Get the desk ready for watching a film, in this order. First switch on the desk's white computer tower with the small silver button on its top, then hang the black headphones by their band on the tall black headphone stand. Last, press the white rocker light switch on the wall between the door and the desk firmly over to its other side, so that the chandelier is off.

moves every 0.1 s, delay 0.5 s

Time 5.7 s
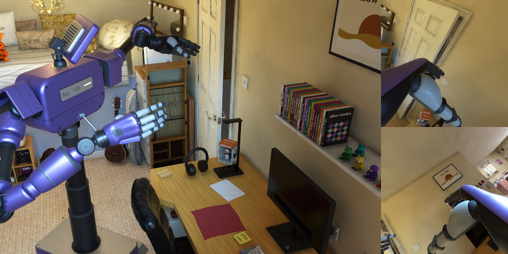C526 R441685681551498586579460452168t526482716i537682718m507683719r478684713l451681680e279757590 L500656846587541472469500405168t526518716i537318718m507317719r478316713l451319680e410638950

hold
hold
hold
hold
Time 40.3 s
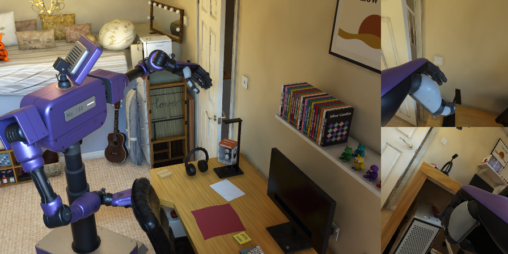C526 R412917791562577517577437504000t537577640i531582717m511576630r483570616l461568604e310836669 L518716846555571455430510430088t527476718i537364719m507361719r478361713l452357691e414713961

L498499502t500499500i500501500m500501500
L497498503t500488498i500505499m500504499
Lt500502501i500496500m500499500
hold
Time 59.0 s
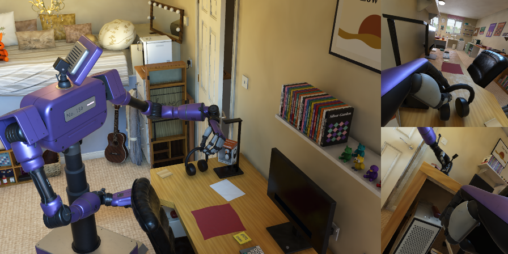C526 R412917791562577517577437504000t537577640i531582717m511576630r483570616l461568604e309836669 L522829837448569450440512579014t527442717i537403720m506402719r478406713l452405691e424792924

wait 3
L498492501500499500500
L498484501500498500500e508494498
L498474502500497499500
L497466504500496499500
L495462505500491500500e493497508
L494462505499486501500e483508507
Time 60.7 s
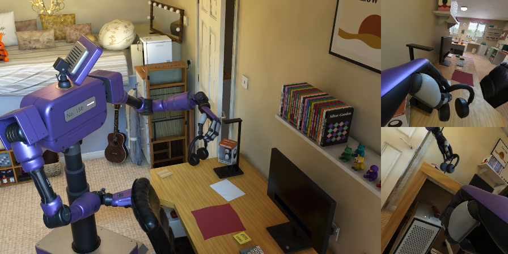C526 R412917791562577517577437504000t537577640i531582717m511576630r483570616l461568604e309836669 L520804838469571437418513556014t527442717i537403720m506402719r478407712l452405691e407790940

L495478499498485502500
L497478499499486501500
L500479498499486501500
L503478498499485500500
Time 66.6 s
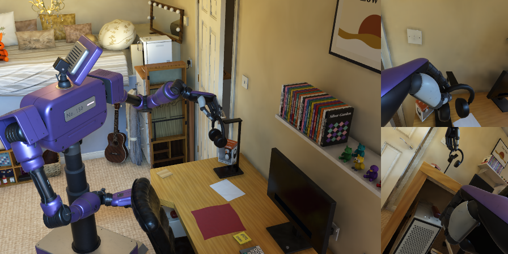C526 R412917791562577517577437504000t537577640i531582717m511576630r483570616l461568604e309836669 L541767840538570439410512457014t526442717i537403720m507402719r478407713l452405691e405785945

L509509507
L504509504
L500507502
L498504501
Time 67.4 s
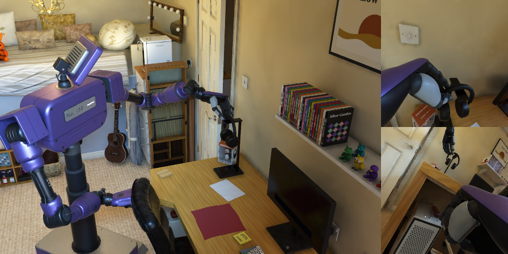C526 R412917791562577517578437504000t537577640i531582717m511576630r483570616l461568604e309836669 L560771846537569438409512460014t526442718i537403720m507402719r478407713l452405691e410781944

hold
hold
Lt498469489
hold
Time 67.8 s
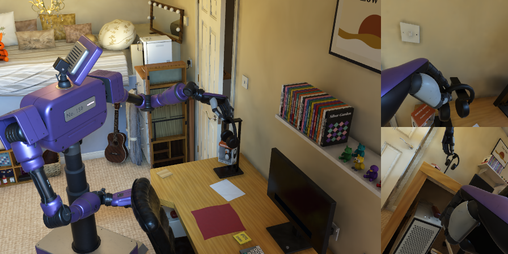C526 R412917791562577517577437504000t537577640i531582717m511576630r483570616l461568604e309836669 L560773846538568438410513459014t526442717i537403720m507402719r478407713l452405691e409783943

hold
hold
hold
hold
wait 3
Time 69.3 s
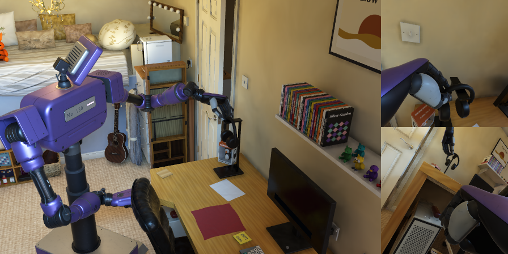C526 R412917791562577517577437504000t537577640i531582717m511576630r483570616l461568604e309836669 L560773846538568437410513459014t526442717i537403720m507402719r478407713l452405691e409784943

Lt500511500i500482500m500485500r500483499l500481500
Lt500508500i500485500r501486499l501485500
Lt500503500r500487500l501487500
Lr500492501l500493500
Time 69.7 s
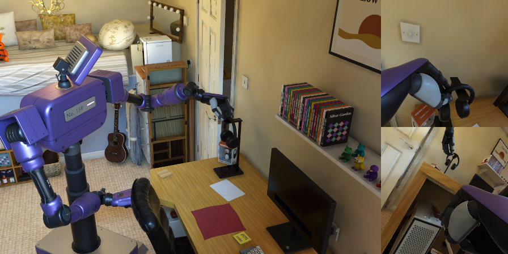C526 R412917791562577517577437504000t537577640i531582717m511576630r483570616l461568604e309836669 L560773847538568437410513459019t527445718i537401720m507400720r478405713l452403691e409784943

hold
hold
hold
hold
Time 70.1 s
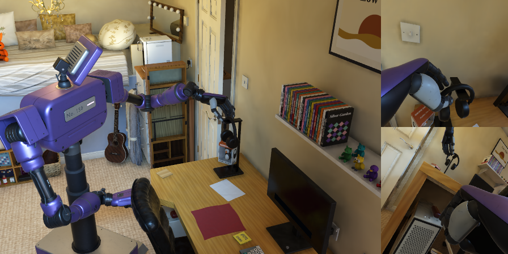C526 R412917791562577517577437504000t537577640i531582717m511576630r483570616l461568604e309836669 L560773846539568437410513459044t526454718i537384720m507385720r479389712l452385691e409784943

hold
hold
hold
hold
L498498502
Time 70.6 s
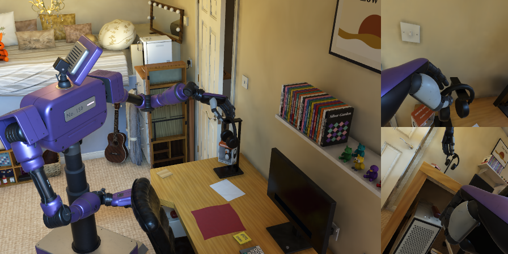C526 R412917791562577517577437504000t537577640i531582717m511576630r483570616l461568604e309836669 L560773846538568437410513459043t527453718i537383720m507384720r478383713l452380691e409784943

L496495505
L493490509
L490484514
L488480517
L487478520
L487478520
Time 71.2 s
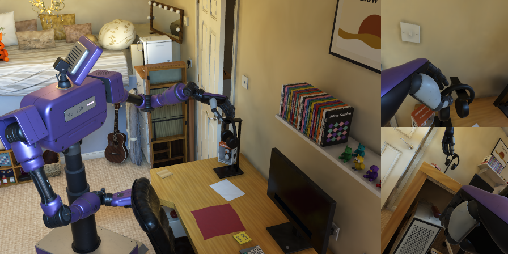C526 R412917791562577517577437504000t537577640i531582717m511576630r483570616l461568604e309836669 L560773847538568437410513459043t527453718i537383720m507384720r478383713l452380691e409784943

L488480517501501501500
L491485512
L495491505
hold
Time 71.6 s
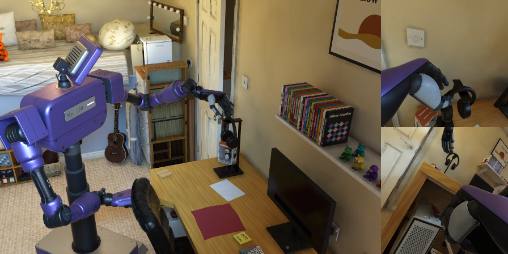C526 R412917791562577517577437504000t537577640i531582717m511576630r483570616l461568604e309836669 L557767852539567437410514458043t527453718i537383720m507384720r478383713l452380691e406783946

L499499500
hold
hold
hold
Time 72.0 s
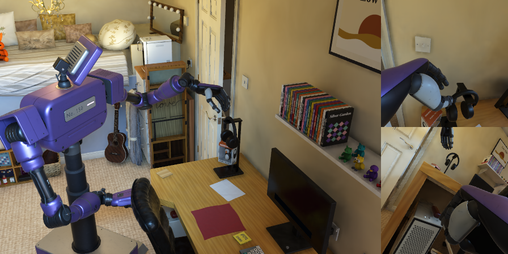C526 R412917791562577517577437504000t537577640i531582717m511576630r483570616l461568604e309836669 L553760859539568438410514458043t527453718i537383720m507384720r478383713l452380691e403781948

hold
hold
hold
hold
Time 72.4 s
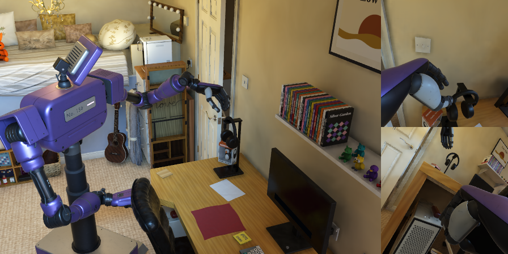C526 R412917791562577517577437504000t537577640i531582717m511576630r483570616l461568604e309836669 L552759860538568438410513459043t527453718i537383720m507384720r478383713l452380691e403781949

hold
hold
hold
hold
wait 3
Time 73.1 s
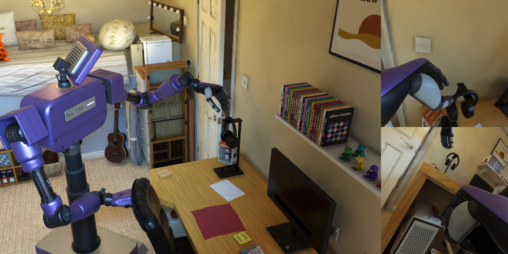C526 R412917791562577517577437504000t537577640i531582717m511576630r483570616l461568604e309836669 L552759860538568438410513459043t527453718i537383720m507384720r478383713l452380691e403781949

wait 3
Lt505498500i500495500m500499500
Lt543481497i502462501m499479506r499493502l500499500
Lt579446477i506411485m499430506r497461504l495485500
Lt581415449i508391463m500380481r494410491l486452492
Lt540401427i506418459m501387462r493391468l481428476
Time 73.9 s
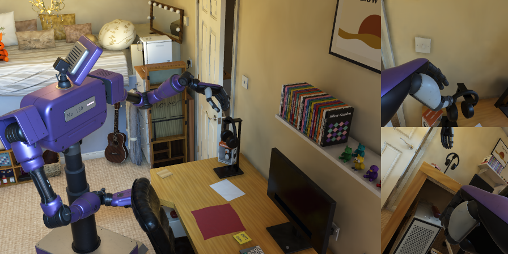C526 R412917791562577517577437504000t537577640i531582717m511576630r483570616l461568604e309836669 L552759860538568438410513459043t527453718i537383720m507384720r478383713l452380691e403781949

Lt495418434i504456466m502432464r494410454l485432465
Lt480452460i502482482m501478484l494463474
Lt487485489i499501501m500490491r500491492l499485486
Lt499511510i489537531m499526517r501516514l499494494
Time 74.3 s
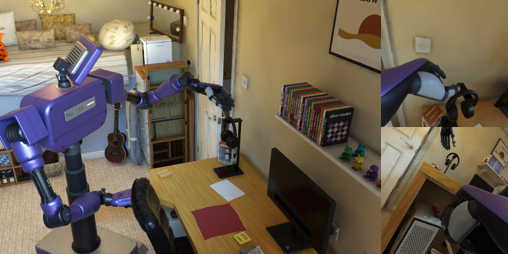C526 R412917791562577517577437504000t537577640i531582717m511576630r483570616l461568604e309836669 L552759860539568438410513459067t592418707i541317715m506335728r476357718l449370692e403781949

Lt492536523i483594551m499607529r504583538l502526517
Lt473558522i486635538m502669481r509653502l515600521
Lt449573505i496617513m504642421r512652435l527635474
Lt446565488i500564496m511567417r509587407l523601429
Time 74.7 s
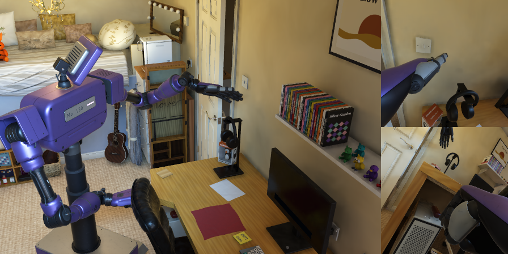C526 R412917791562577517577437504000t537577640i531582717m511576630r483570616l461568604e309836669 L552758860539568438410514458048t605321630i547252673m508243690r469249673l432294658e403781948

Lt465542490m503509463l517536436
Lt482519495i500506498m499501490l505503471
Lt493503495i501507498r500500495l501500492
Lt498501495
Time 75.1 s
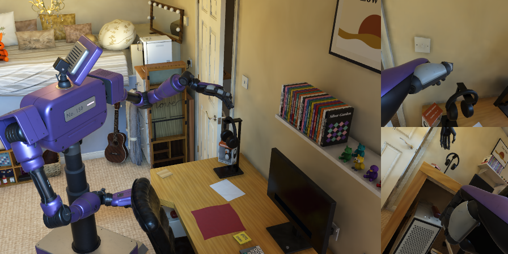C526 R412917791562577517577437504000t537577640i531582717m511576630r483570616l461568604e309836669 L552759860537569437409512460000t584367655i528371726m502392696r475381700l441363682e404780949

Lt498500497
Lt498500497
L498496502500498499500t499500498
L498492505499495498500e509493499
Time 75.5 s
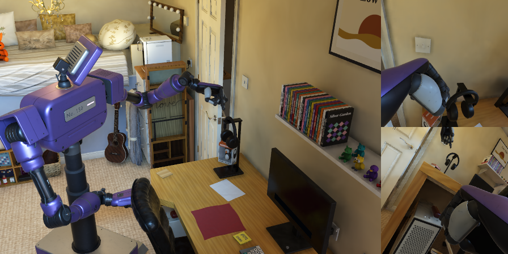C526 R412917791562577517577437504000t537577640i531582717m511576630r483570616l461568604e309836669 L552759860538568438410513459000t539422646i530414719m511423632r482430618l461432608e403780949

L498487507499491498500t500500499
L498483510500488498500
L498480511500486497500
L498478511500484496500
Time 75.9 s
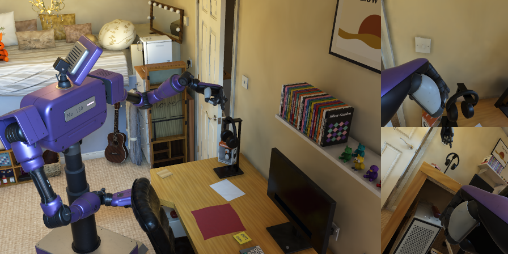C526 R412917791562577517577437504000t537577640i531582717m511576630r483570616l461568604e309836669 L552758860539568438410513459000t537423642i530416718m511424630r482430616l461432605e403781949

L499478512500483497500
L502478513500484497500
L504479514500484497500e528476496
L507481516499484497500e530474495
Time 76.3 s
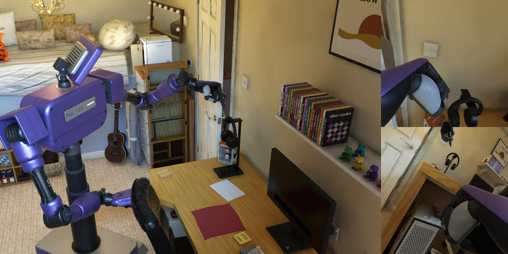C526 R412917791562577517577437504000t537577640i531582717m511576630r483570616l461568604e309836669 L553752864551566444418516445000t537423640i530416718m511424630r482430616l461432605e404781948

L510482517499484497500
L514484519500484497500
L519485521500484496500
L522487523500484496500
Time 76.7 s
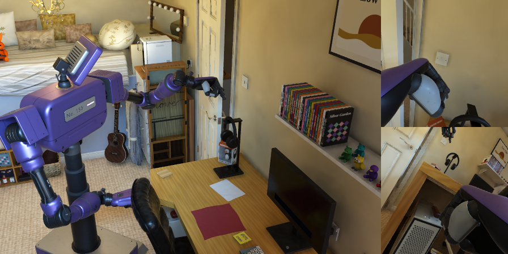C526 R412917791562577517577437504000t537577640i531582717m511576630r483570616l461568604e309836669 L554743871567562459437520425000t537423640i530416718m511424630r482430616l461432605e409779946

L525489524499484497500e535494472
L526490523499485496500e534498468
L525491521500487496500e531503467
L521494518500489496500e527505468
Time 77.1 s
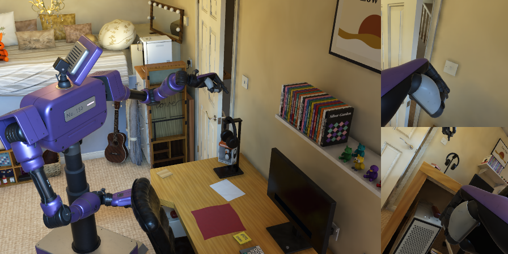C526 R412917791562577517577437504000t537577640i531582717m511576630r483570616l461568604e309836669 L561735880579557478459522411000t537423640i530416718m511424630r482430616l461432605e419771944

L516495515499491496500e523505470
L512495511499493496500e519504474
L507497507500495497500
L502499504
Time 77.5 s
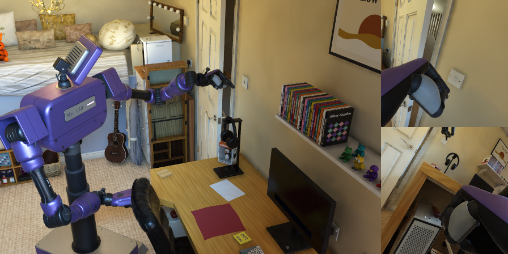C526 R412917791562577517577437504000t537577640i531582717m511576630r483570616l461568604e309836669 L572731891585553498483522404000t537423640i530416718m511424630r482430616l461432605e432767936

hold
hold
hold
hold
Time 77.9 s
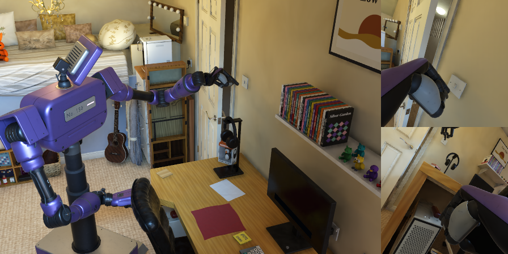C526 R412917791562577517577437504000t537577640i531582717m511576630r483570616l461568604e309836669 L580728898586550509497522402000t537423640i530416718m511424630r482430616l461432605e439767927

L499500501
L499501502
hold
hold
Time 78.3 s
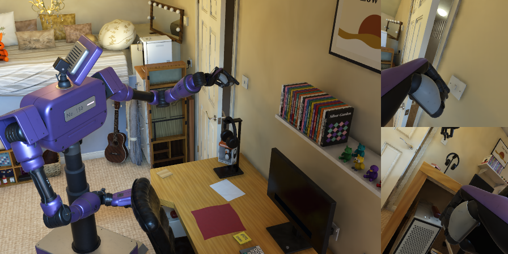C526 R412917791562577517577437504000t537577640i531582717m511576630r483570616l461568604e309836669 L580728899586549510498522403000t537423640i530416718m511424630r482430616l461432605e440767926

hold
hold
hold
hold
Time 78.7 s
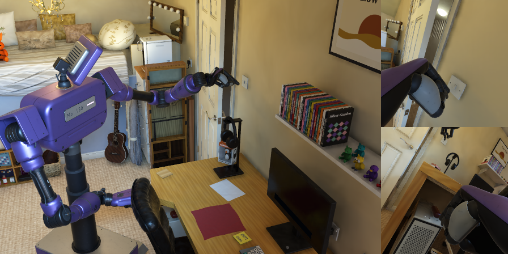C526 R412917791562577517577437504000t537577640i531582717m511576630r483570616l461568604e309836669 L581729899586549510498522403000t537423640i530416718m511424630r482430616l461432605e440767927

hold
hold
hold
hold
